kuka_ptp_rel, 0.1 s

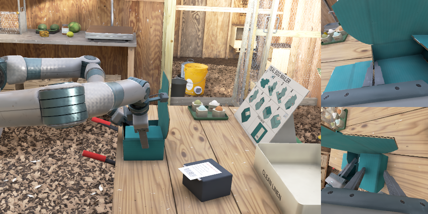R joints 112 42 -111 104 -69 48 -118, 649 -110 942, 20 50 -84, -6 -85 -52, 68. L joints 86 31 -97 122 -153 85 -87, 690 78 875, 81 -6 -58, -7 -100 0, 3. Torso joints 580. Base. Camera 443 -1368 1510, 19 92 -33, 98 -18 5

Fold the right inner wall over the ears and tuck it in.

R: PTP_REL {A1 1.29, A2 -1.21, A3 -2.25, A4 1.92, A5 -6.81, A6 -1.14, A7 6.46}
R: GRIP(68.3)
L: GRIP(0.0)
